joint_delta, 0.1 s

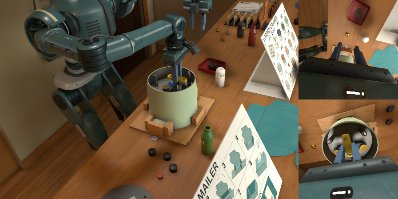R joints 94 19 -92 89 -86 90 70, 469 -32 186, 0 0 -100, 0 -100 0, 21. L joints 113 58 -102 108 -76 94 -41, 427 267 255, 0 1 -100, 100 -1 0, 38. Torso joints 391. Base. Camera 882 -836 761, -45 66 -60, 86 50 -10

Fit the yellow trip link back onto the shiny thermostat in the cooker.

R495501497499496496499479
